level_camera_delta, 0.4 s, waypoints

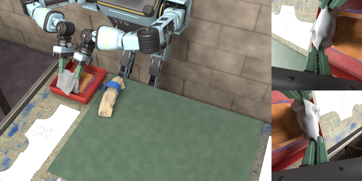R -411 1188 1178, -16 79 -60, -37 -61 -70, 3. L -328 1190 1138, -37 79 -48, 36 60 71, 4. Base. Camera 2158, -3 75 66, 100 3 0

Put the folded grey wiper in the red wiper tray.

R506505512500500500497 L506505512500500500496 B500500500
